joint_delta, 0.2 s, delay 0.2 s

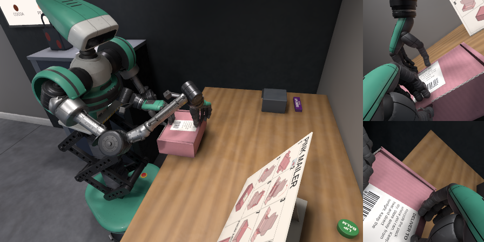R joints 67 13 -36 81 71 -95 -46, 549 -5 88, 0 -2 -100, -3 100 -2, 31, tips 15 24 124, 21 71 125, 4 69 125, -12 71 122, -27 73 109. L joints 29 12 -66 133 -42 -99 56, 411 -23 74, 49 1 -87, -87 -7 -49, 16, tips 15 -35 123, 21 -64 125, 4 -67 125, -13 -62 121, -27 -63 109. Torso joints 181. Base. Camera 792 -768 649, -32 76 -57, 94 32 -9

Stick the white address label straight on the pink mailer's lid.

R498500498500498500500501t500500500i501499500m500501500l500500500 L503494504501503493492520t500514501i500492500m500494500r500490500l500488500
